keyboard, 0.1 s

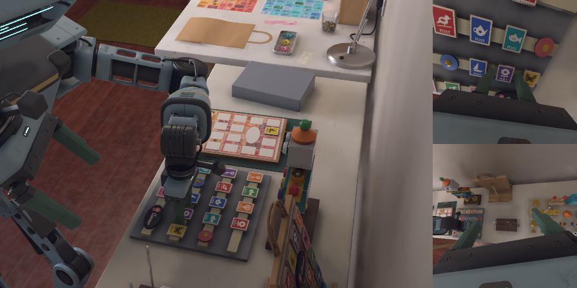R -189 500 541, 65 76 2, -3 5 -100, 110. L -85 915 908, 0 100 1, -26 1 -96, 46. Base. Camera 951, -1 62 78, 100 1 0

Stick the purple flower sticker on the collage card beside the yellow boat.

L> f1
